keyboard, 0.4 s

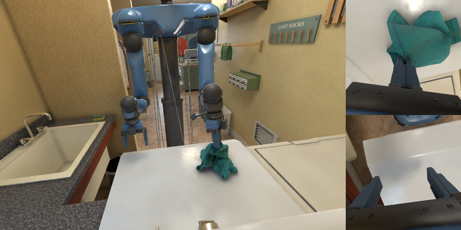R -225 460 703, 0 100 0, 99 0 11, 94. L 162 403 575, 11 99 -10, 49 3 87, 4. Base. Camera 1478, -3 40 91, 100 7 0

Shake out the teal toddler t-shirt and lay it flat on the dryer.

L> a3 r32 s1 k9 q6 j5 x4
